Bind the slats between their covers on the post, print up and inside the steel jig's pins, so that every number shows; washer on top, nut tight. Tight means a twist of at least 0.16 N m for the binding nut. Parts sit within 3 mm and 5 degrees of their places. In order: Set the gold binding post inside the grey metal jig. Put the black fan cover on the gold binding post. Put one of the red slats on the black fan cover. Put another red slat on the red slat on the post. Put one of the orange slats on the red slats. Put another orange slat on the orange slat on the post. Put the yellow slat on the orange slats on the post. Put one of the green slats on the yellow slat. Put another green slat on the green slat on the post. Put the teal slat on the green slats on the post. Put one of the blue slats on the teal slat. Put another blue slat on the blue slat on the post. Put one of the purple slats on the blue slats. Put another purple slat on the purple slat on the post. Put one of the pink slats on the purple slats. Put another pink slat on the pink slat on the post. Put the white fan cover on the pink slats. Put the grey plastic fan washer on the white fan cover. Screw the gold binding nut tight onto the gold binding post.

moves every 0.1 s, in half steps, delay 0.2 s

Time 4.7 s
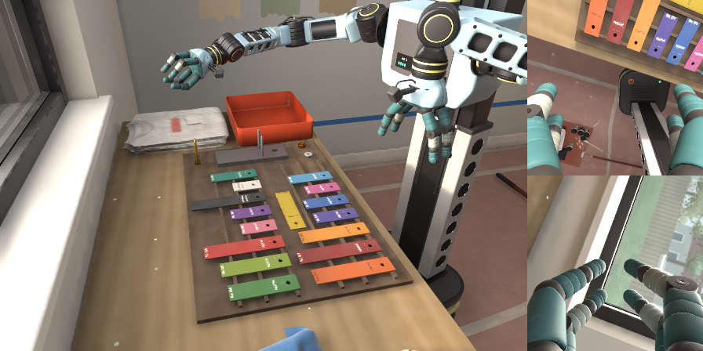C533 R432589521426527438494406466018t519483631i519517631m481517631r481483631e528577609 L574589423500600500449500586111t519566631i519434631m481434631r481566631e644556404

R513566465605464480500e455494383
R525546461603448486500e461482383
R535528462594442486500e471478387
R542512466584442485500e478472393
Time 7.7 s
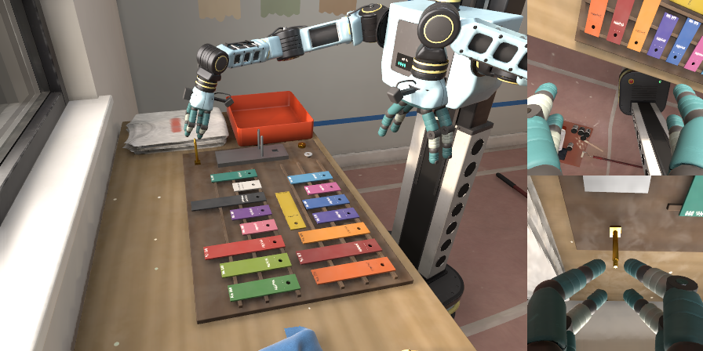C533 R446625512467594492525500403018t519483631i519517631m481517631r481483631e519577571 L574589423500600500449500586111t519566631i519434631m481434631r481566631e644556404

R489534498
R492530500
R494522500
hold
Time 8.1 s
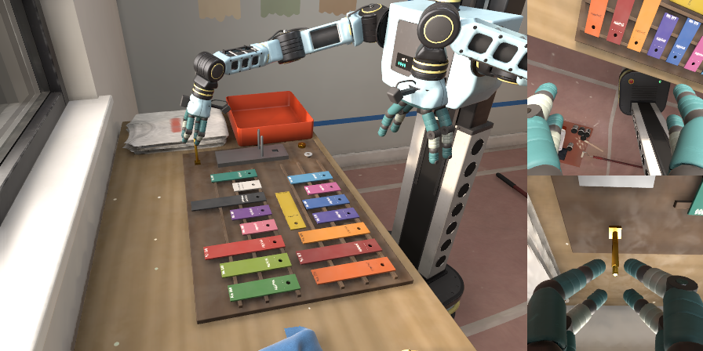C533 R443631512467594492525500403018t519483631i519517631m481517631r481483631e520578566 L574589423500600500449500586111t519566631i519434631m481434631r481566631e644556404

hold
hold
hold
Rt500505500i500494500m500494500r500506500
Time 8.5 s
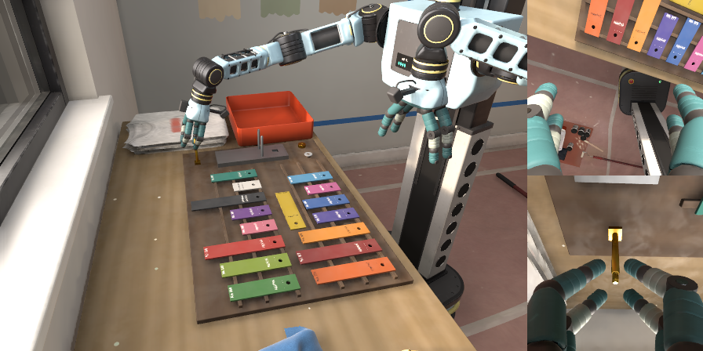C533 R442634511467594492525500403018t519483631i519517631m481517631r481483631e520579564 L574589423500600500449500586111t519566631i519434631m481434631r481566631e644556404

hold
Rt500505500i500494500m500494500r500506500
Rt500505500i500494500m500494500r500506500
Rt500505500i500494500m500494500r500506500
Rt500501500i500499500m500494500r500506500
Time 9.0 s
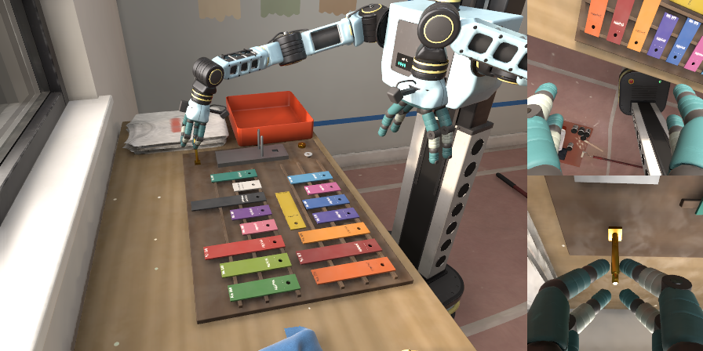C533 R442634511467594492525500403008t519488631i519512631m481512631r481488631e520579564 L574589423500600500449500586111t519566631i519434631m481434631r481566631e644556404

Rt500503498i500494497m500496498r500504498
Rt500505497i500491495m500495496r500505496
R503490503i500491496
R504470501t500506498m500494497r500506497
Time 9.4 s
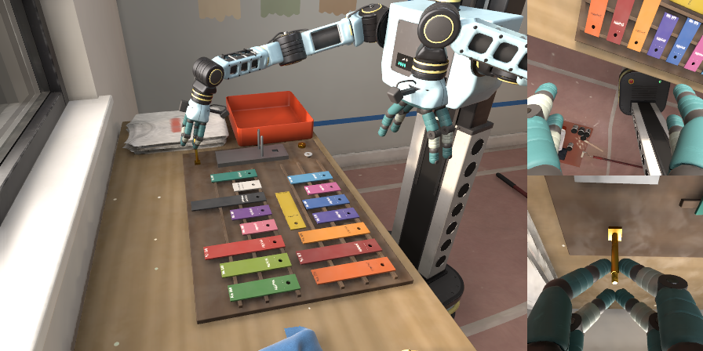C533 R442634511467594492525500403005t519489632i519510632m481507632r481493632e520579564 L574589423500600500449500586111t519566631i519434631m481434631r481566631e644556404

R504444501i500491497
R504418501499500501500
R506398503
R513390507496500502500
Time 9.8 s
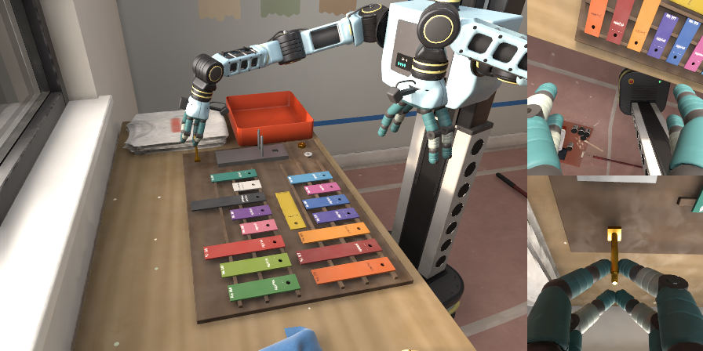C533 R442630511467594492525500403003t519490631i519510631m481506630r481494630e520578565 L574589423500600500449500586111t519566631i519434631m481434631r481566631e644556404

R533400508494500503500
R563422517494500503500e498490577
R590450526494500503500
R607474531496498502500
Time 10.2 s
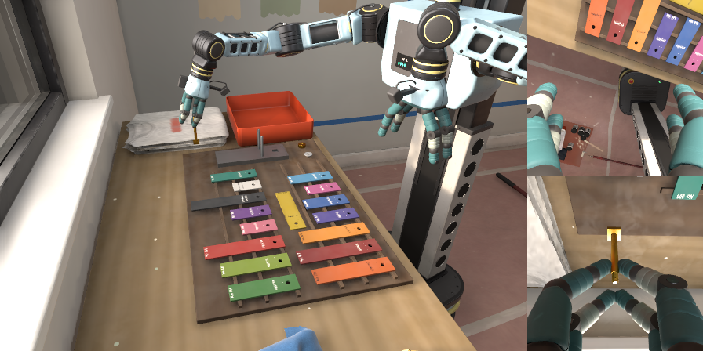C533 R444614512466593490525499403003t519490631i519510632m481506630r481494630e518573570 L574589423500600500449500586111t519566631i519434631m481434631r481566631e644556404

R616490533496498502500
R617498532494498500500
R617500532494500500500
R617502532494500500500
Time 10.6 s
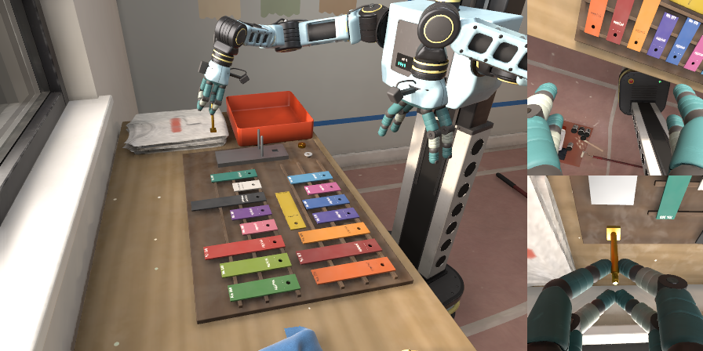C533 R459607516463592487525496403003t519490631i519510632m481506630r481494630e519575586 L574589423500600500449500586111t519566631i519434631m481434631r481566631e644556404

R617502532494500500500
R619502530494498500500
R619504530
R617508529494498500500
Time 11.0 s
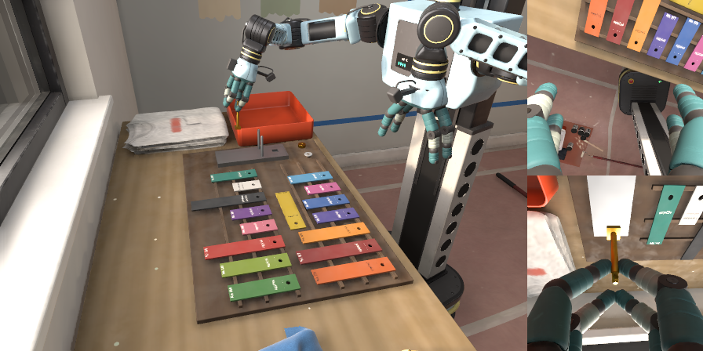C533 R478607520461591484525494403003t519490631i519510632m481506630r481494630e524576599 L574589423500600500449500586111t519566631i519434631m481434631r481566631e644556404

R607524528
R594548524497500500500
R570572518497500500500
R542590511
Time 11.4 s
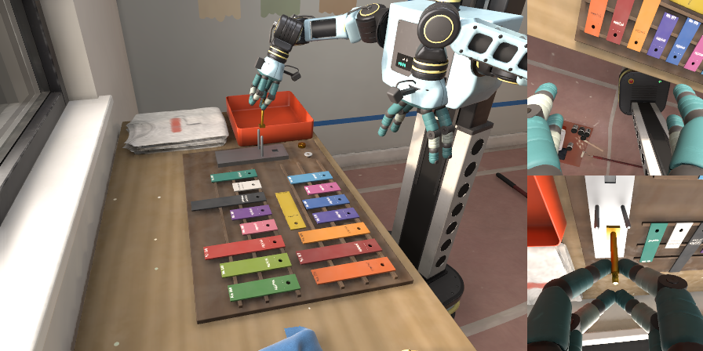C533 R496608525459589481526491404003t519490631i519510632m481506630r481494630e528575610 L574589423500600500449500586111t519566631i519434631m481434631r481566631e644556404

R520588505
R509574502e507512504
R504550501
hold
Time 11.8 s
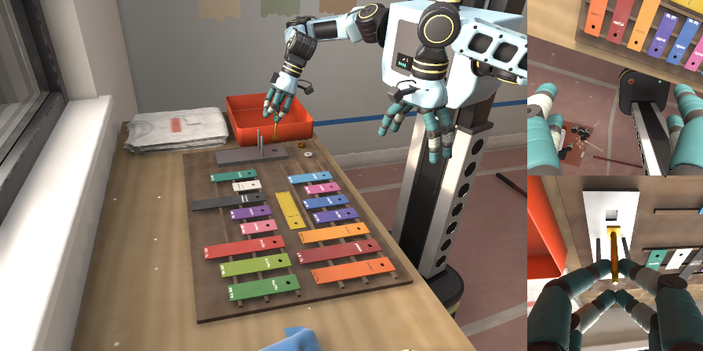C533 R504621527459589480526490404003t519490631i519510632m481506630r481494630e532578614 L574589423500600500449500586111t519566631i519434631m481434631r481566631e644556404

hold
hold
hold
R499504501496500499500
